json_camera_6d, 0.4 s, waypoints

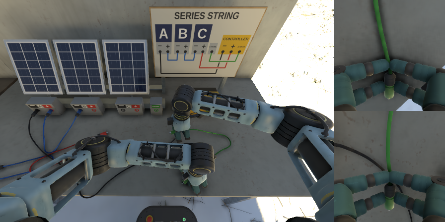R 53 99 602, 0 63 78, 23 76 -61, 0, tips 19 -5 107, 19 5 107, -19 12 107, -19 -12 107. L 95 268 541, 0 63 78, 52 66 -54, 0, tips 19 7 108, 19 -8 108, -19 -12 108, -19 13 108. Base. Head 0 51. Camera 1460, 0 -63 -78
{"right": {"position": [0.053, 0.099, 0.602], "rotation": [0.974, -0.177, 0.143, 0.227, 0.758, -0.612], "gripper": 0.000, "thumb": [0.019, -0.005, 0.107], "index": [0.019, 0.005, 0.107], "middle": [-0.019, 0.012, 0.107], "ring": [-0.019, -0.012, 0.107]}, "left": {"position": [0.095, 0.268, 0.541], "rotation": [0.855, -0.405, 0.325, 0.519, 0.663, -0.539], "gripper": 0.000, "thumb": [0.019, 0.007, 0.108], "index": [0.019, -0.008, 0.108], "middle": [-0.019, -0.012, 0.108], "ring": [-0.019, 0.013, 0.108]}, "base": [0.000, 0.000, 0.000], "head": [0.001, 0.885]}

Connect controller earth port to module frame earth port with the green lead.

{"right": {"position": [0.053, 0.099, 0.602], "rotation": [0.974, -0.177, 0.142, 0.227, 0.758, -0.612], "gripper": 0.000, "thumb": [0.019, 0.010, 0.092], "index": [0.019, -0.016, 0.081], "middle": [-0.019, -0.012, 0.080], "ring": [-0.019, 0.011, 0.082]}, "left": {"position": [0.096, 0.258, 0.529], "rotation": [0.855, -0.402, 0.327, 0.518, 0.664, -0.539], "gripper": 0.000, "thumb": [0.019, -0.010, 0.091], "index": [0.019, 0.016, 0.081], "middle": [-0.019, 0.011, 0.081], "ring": [-0.019, -0.012, 0.080]}, "base": [0.000, 0.000, 0.000], "head": [0.001, 0.885]}
